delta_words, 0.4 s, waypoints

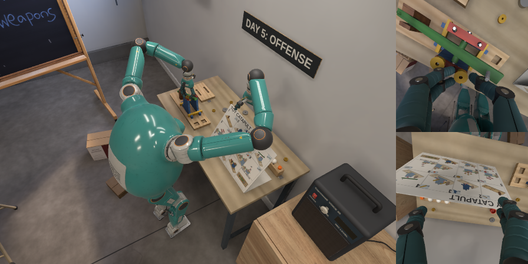R 254 865 887, -1 100 0, -64 0 77, 126, tips 0 -75 146, 12 74 147, -12 74 147. L -74 1024 1226, -2 100 2, 81 3 -58, 24, tips 0 21 146, 12 -21 146, -12 -20 147. Base. Camera 1204, 0 75 66, 100 1 0

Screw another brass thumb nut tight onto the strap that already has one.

R right 0m500500500 L near 1 ccw 1 close 6t500496500i500502500m500502500 B500500500
